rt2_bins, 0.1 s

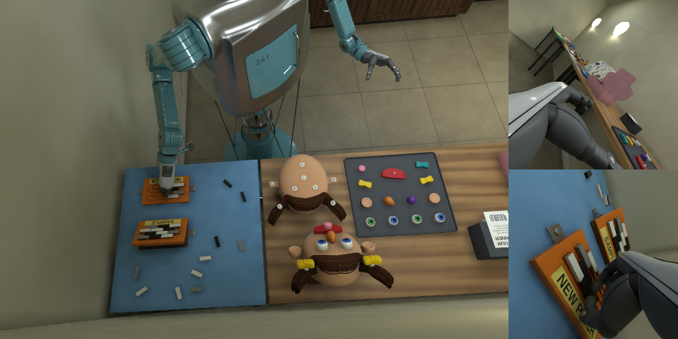R 87 -513 15, -27 -39 -88, 82 -58 1, 2, tips 18 34 106, 18 58 108, 6 45 65. L 302 410 79, 77 -63 0, -63 -77 2, 96, tips 15 12 123, 21 -106 124, 4 -106 125. Base. Camera 648 -445 1114, -33 20 -92, 63 77 -6

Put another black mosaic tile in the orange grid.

0 128 128 128 128 126 128 244 128 127 128 128 128 128 128 128 128 128 128 128 128 128 128 0 128 128 128 128 128 128 128 128 128 128 128 128
